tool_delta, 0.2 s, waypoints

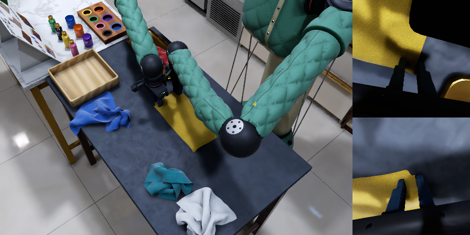R -76 1091 867, 7 100 -2, -61 6 79, 21. L 8 1091 933, 1 100 -8, -61 7 79, 21. Base. Camera 1104, 0 81 58, 100 0 0

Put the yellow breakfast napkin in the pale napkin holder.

R500497502501499500490 L500495502501500500492 B500500500
